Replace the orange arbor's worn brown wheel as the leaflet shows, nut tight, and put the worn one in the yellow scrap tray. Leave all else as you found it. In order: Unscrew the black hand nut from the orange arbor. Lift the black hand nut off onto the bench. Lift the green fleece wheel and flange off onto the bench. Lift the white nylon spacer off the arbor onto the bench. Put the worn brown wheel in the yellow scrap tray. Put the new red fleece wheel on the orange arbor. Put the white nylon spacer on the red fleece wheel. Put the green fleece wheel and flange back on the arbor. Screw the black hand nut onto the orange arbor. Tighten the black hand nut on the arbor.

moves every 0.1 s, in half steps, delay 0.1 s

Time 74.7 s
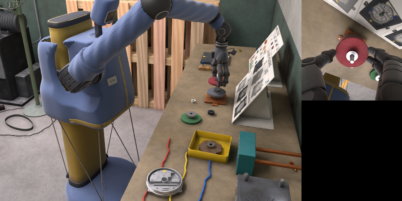C528 R588675638500600500517500401091t500443677i515555678m485556678e505563568

R498530502
R498522502
R500514502
R500508504
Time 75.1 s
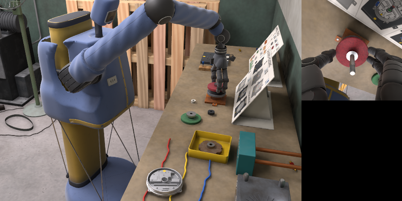C528 R588682638500600500517500401091t500443677i515555678m485557678e507566567

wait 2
Rt500511500i500491500m500491500
Rt500501500i500500501m500500501
Rt500499500i500501500m500501500
R498496502t500497500i500502500m500502500
R498486502t500496500i500503500m500503500
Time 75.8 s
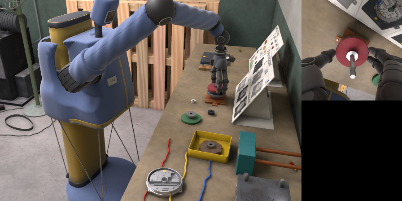C528 R587682638500600500517500401095t500441677i515558678m485559678e507566566

R500472504t500493500i500507500m500506500
R500450504t500495500i500506500m500505500
R500430502
R498416502
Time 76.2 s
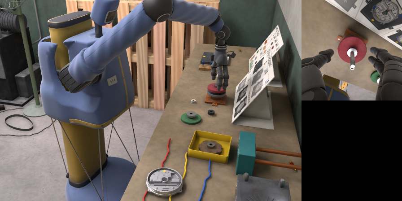C528 R588672638500600500517500401107t500435677i515564678m485564678e503561568

R498410502500500498500
R498406502501500492500
R496402501504500482500e444456483
R486394498506500470500e425456452
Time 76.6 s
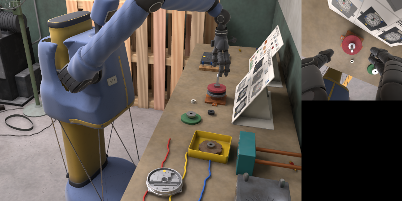C528 R587651638508600502517500401107t500435677i515564678m485564678e493551568

R472392495505500460500
R457400493507500459500
R443418489507500463500
R431462485506500468500
